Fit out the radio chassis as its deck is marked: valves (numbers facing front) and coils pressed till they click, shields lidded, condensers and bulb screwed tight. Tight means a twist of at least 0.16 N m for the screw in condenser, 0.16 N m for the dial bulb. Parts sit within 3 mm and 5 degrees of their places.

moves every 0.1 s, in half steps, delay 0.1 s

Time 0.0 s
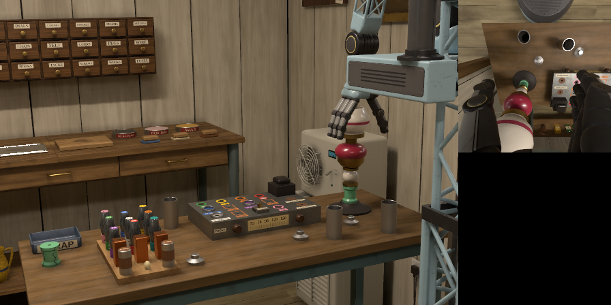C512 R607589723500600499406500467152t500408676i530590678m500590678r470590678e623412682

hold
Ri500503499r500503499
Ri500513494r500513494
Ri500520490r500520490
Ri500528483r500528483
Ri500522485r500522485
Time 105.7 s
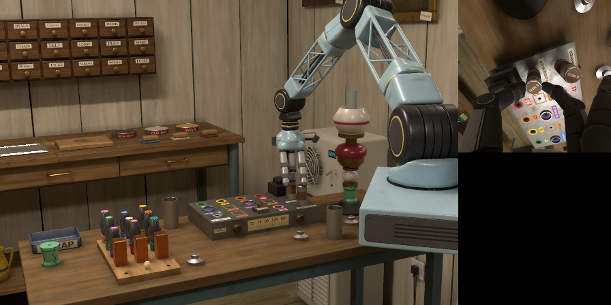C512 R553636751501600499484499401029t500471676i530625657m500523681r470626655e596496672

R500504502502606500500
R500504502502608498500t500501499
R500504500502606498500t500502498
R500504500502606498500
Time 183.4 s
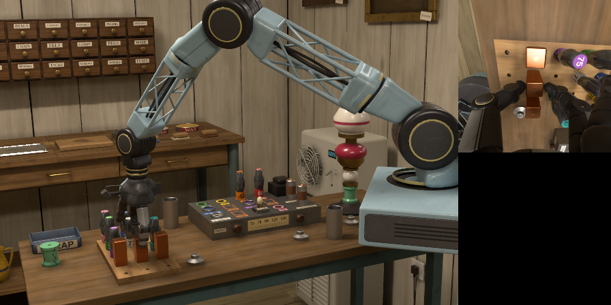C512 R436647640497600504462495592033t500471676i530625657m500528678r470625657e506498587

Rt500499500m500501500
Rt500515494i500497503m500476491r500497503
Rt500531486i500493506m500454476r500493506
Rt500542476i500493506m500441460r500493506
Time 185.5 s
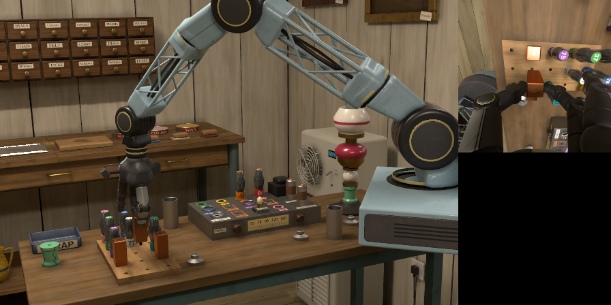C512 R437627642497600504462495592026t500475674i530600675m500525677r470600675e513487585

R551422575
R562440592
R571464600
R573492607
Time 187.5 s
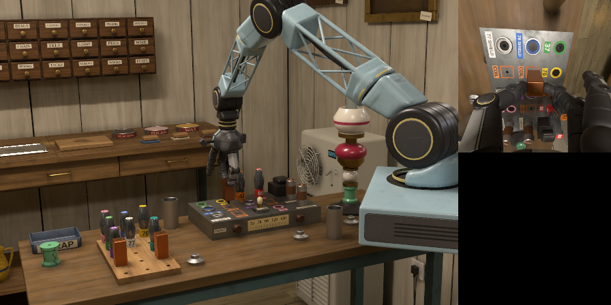C512 R497631732498600505463495593026t500475674i530600675m500525677r470600675e535495641

R502504500
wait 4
Rm500441460r500499500
hold
hold
R500502498r500497501
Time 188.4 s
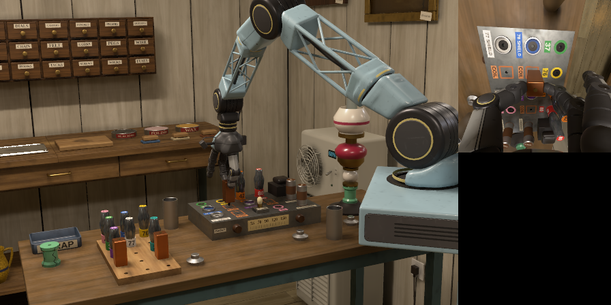C512 R498632732498600505463494593026t500475674i530600675m500525677r470599675e535495641

R500506496498500502500
R500508496
R502506500498500500500
R500508498
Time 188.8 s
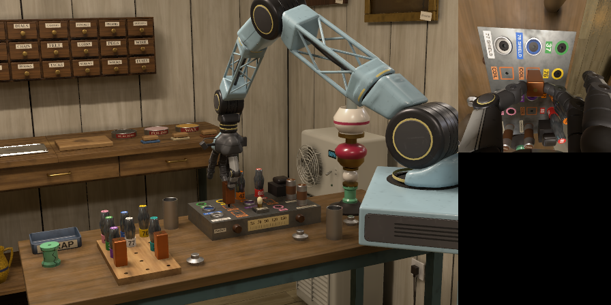C512 R498633731497600504463495593026t500475674i530600675m500525677r470596676e535495642

R498512498
hold
R500504500
hold
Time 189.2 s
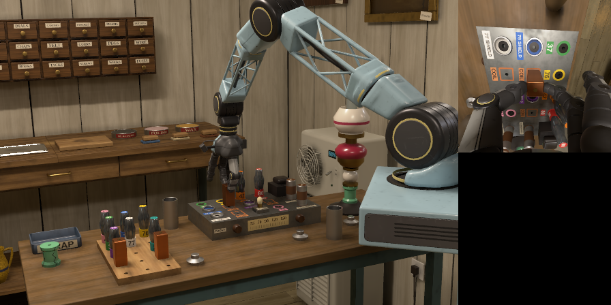C512 R498635731497600504463495593026t500475674i530600675m500525677r470596676e535496642

hold
R498510500
R498518500
R500526498
R500528498
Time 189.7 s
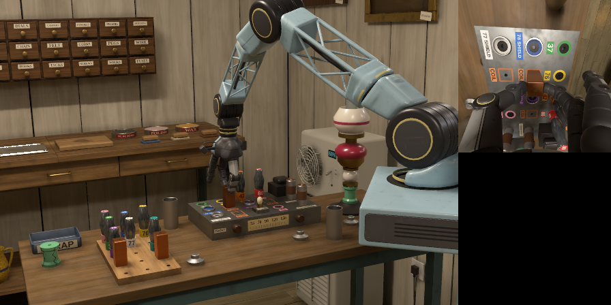C512 R498636731497600504463495593026t500476674i530600675m500525677r470596676e535497643

R500534498
R498536500
R498536500
hold
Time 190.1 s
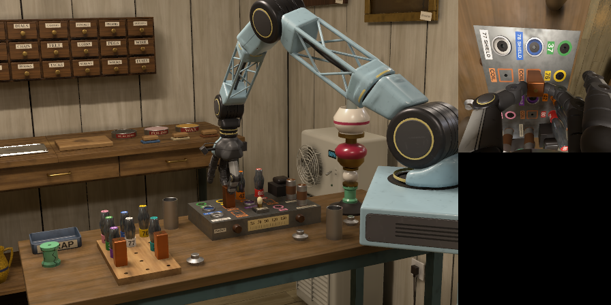C512 R498637731497600505463495593026t500476673i530600675m500525676r470596676e535498643

hold
R498520500
R500506500
R500500500
R500496500
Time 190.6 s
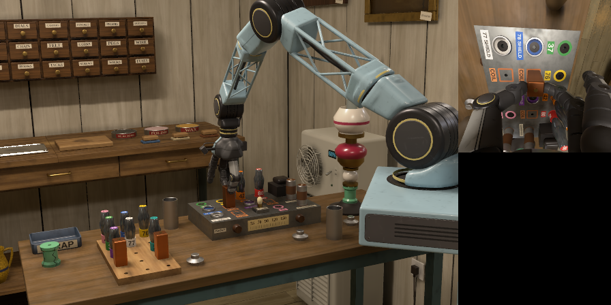C512 R498637731497600504463495593026t500476674i530600675m500525677r470596676e535497642

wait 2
Rt500522491m500466485
R500500500t500501500m500499500
Rt500499500m500500501
hold
Rt500500499m500500499
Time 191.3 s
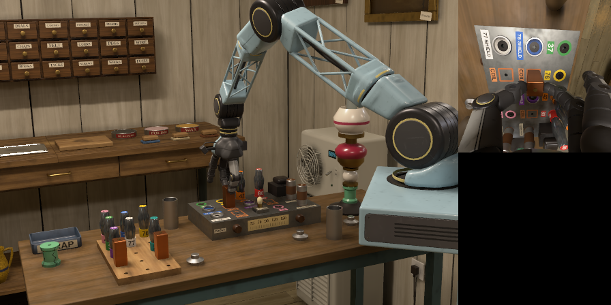C512 R498636731497600504463495593031t500473675i530600675m500527678r470596676e535497643

Rt500500499m500500499
Rt500497499m500503499
Rt500496500m500503500
Rt500498500m500501500
R500488498t500495501i500508495m500504500r500510495
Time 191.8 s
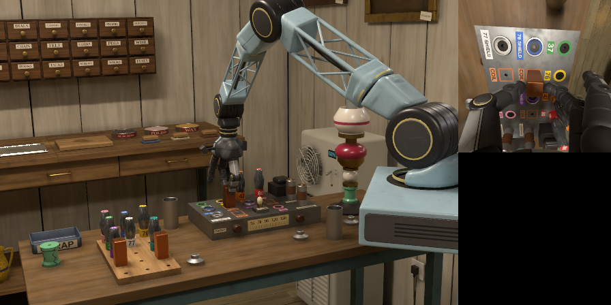C512 R498636731497600504463495593037t500470674i530600675m500530677r470596676e535497643

R498474498t500494501i500514491m500506500r500517491
R487454487500498500500t500493502i500519487m500506501r500517490
R474442474500492500500i500515489r500515489
R451452451500486500500i500511491r500512491
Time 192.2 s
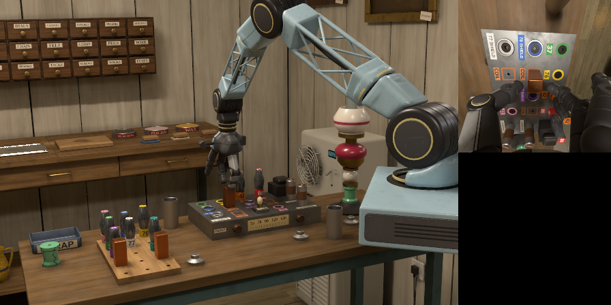C512 R495629728497600504461495592048t500464676i530617663m500535678r470614666e536492639

R431476432500482500500i500507494r500510492e477482451
R414498419500478500500t500499500r500506495
R410506414500474498500r500502498
R412506412500474498500t500499500r500504496
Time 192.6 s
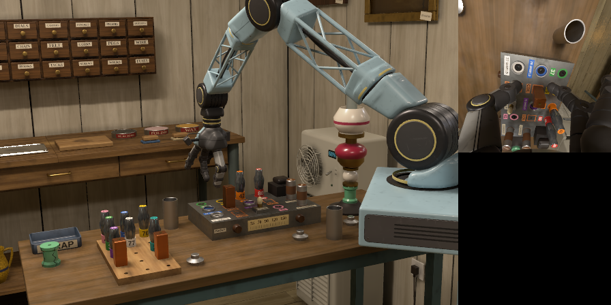C512 R480626713496600504448495585050t500463676i530624658m500536678r470621660e530490629

R412506412500474500500i500501499
R410506412500476500500
R410506412500476500500
R408506414500474500500
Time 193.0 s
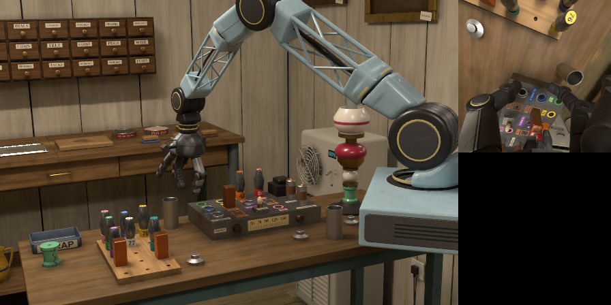C512 R462627695497600504434495575050t500462676i530624657m500536678r470622660e524490620

R408506412500474500500
R410506412500474500500
R410508412500476500500
R410508412500476502500
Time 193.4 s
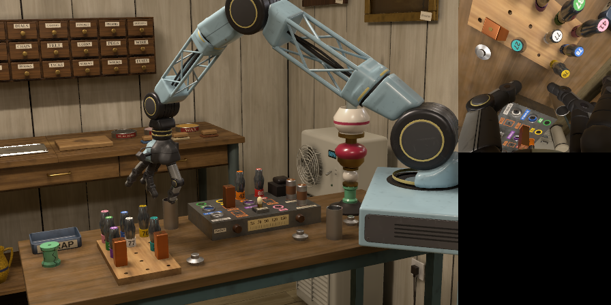C512 R444629677496600503421495561050t500462676i530625657m500536678r470622660e517493612

R410506412500476502500
R412506414500476500500e463526458
R414510415500476500500e463530460
R425516427500478500500e468532468
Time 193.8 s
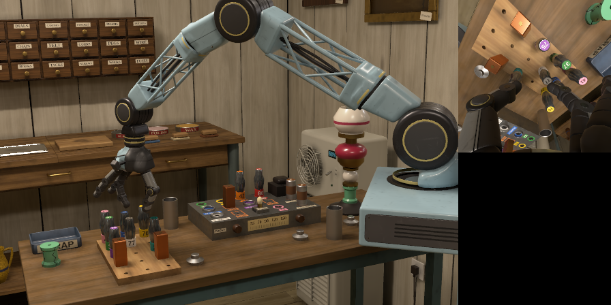C512 R426630659496600502412495547050t500462676i530625657m500536678r470622660e510498604

R440524442500482502500
R459522463500488502500
R474518476
R489508489500498502500
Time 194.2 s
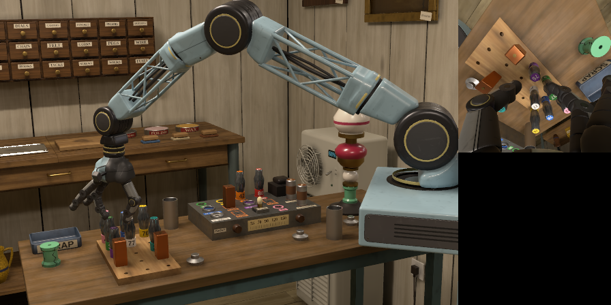C512 R416634650495600502408495538050t500462676i530625657m500536678r470622660e506504601

hold
hold
hold
R500500500
hold
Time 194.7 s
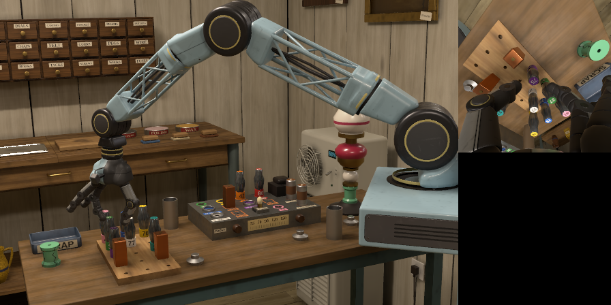C512 R416635649495600502408494538050t500462676i530625657m500536678r470622660e506504601

hold
R500514500498500498500t500503500m500497500r500503497
R500530498t500505500m500495500
R500540498t500505500m500495500
R500536498t500505500m500495500
R500526500t500505500m500495500
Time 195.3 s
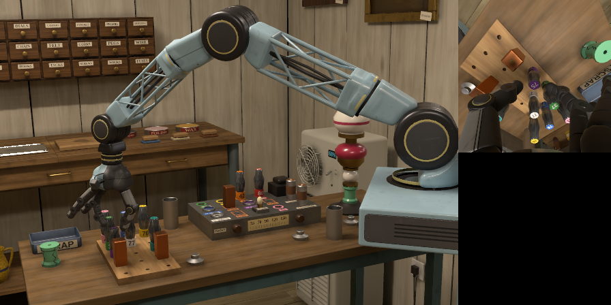C512 R416641649496600501408496538042t500466676i530625657m500531678r470621661e504508602

R500520500t500505500m500495500
R500512500t500505500m500495500
Rt500505500m500495500
Rt500505500m500495500
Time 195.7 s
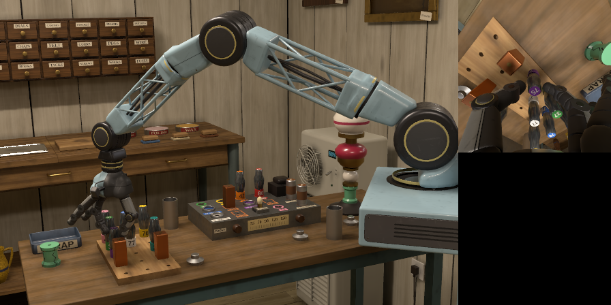C512 R416644649496600501408496538031t500472676i530625657m500525678r470621661e503509602

Rt500505500m500495500
Rt500501500m500499500
Rt500516494i500496503m500475490r500502498
Rt500532484i500493506m500453472r500498501
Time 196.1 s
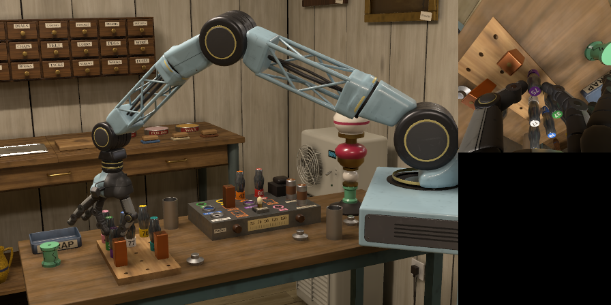C512 R416644649496600501408495538024t500475676i530624657m500522678r470620661e503509602

Rt500542475i500492506m500441456r500495504
Rt500541476i500492506m500442458r500494505
Rt500541477i500492506m500442458r500495503
Ri500492505r500496502
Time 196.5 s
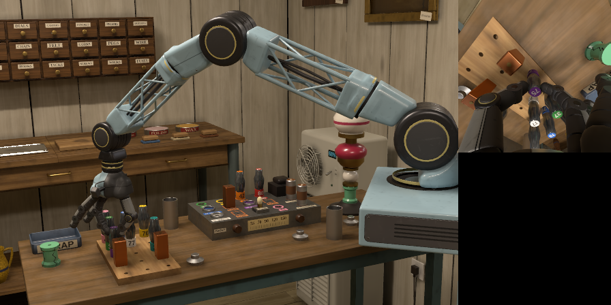C512 R416644649496600501408495538021t500477674i530614665m500521677r470612668e503509602

R500496500i500492505m500441457r500497502
R500490500i500492505r500492505
R500480502i500493504r500492505
R500472502i500493504r500495503
